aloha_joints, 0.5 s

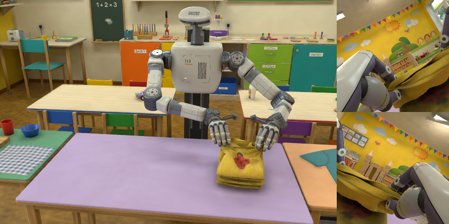R joints 67 0 -91 73 -26 -64 105, 691 162 128, 77 24 -59, 61 2 80, 3, tips 16 36 124, 24 54 127, 4 54 127, -13 49 123, -28 49 109. L joints 32 49 -32 87 110 -7 -47, 707 289 128, 70 -38 -60, -60 15 -79, 2, tips 17 -31 123, 21 -48 125, 8 -48 126, -13 -47 122, -28 -48 109. Torso joints 578. Camera 1933 89 752, -92 -13 -37, -13 99 -1
[0.551, 0.860, -0.565, 1.515, 1.912, -0.123, -0.813, 0.02, 0.017, -0.031, 0.123, 0.021, -0.048, 0.125, 0.008, -0.048, 0.126, -0.013, -0.047, 0.122, -0.028, -0.048, 0.109, 1.169, -0.006, -1.585, 1.282, -0.451, -1.112, 1.837, 0.03, 0.016, 0.036, 0.124, 0.024, 0.054, 0.127, 0.004, 0.054, 0.127, -0.013, 0.049, 0.123, -0.028, 0.049, 0.109, 0.578]

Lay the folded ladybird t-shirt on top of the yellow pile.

[0.428, 0.820, -0.432, 1.555, 1.930, -0.154, -0.908, 0.00, 0.018, -0.057, 0.113, 0.019, -0.032, 0.117, 0.005, -0.039, 0.121, -0.013, -0.047, 0.122, -0.028, -0.049, 0.109, 1.135, 0.003, -1.600, 1.323, -0.491, -1.154, 1.843, 0.00, 0.019, 0.067, 0.110, 0.019, 0.034, 0.118, 0.005, 0.042, 0.121, -0.013, 0.048, 0.122, -0.028, 0.049, 0.109, 0.578]
